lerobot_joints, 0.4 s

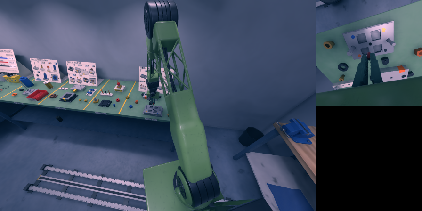R joints -4 44 119 0 17 27, 749 49 117, 0 0 -100, 38 92 0, 9. Torso joints 816. Base. Camera 18 176 858, 68 -16 -72, -23 -97 0
{"j1.pos": -4.1, "j2.pos": 43.5, "j3.pos": 119.1, "j4.pos": -0.2, "j5.pos": 17.2, "j6.pos": 26.7, "grip.pos": 8, "t1.pos": 815.6, "forward.pos": 0.0, "left.pos": 0.0, "turn_left.pos": 0.0}

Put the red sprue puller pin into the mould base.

{"j1.pos": -4.6, "j2.pos": 47.8, "j3.pos": 119.6, "j4.pos": 0.8, "j5.pos": 12.5, "j6.pos": 26.3, "grip.pos": 0, "t1.pos": 815.8, "forward.pos": 0.0, "left.pos": 0.0, "turn_left.pos": 0.0}
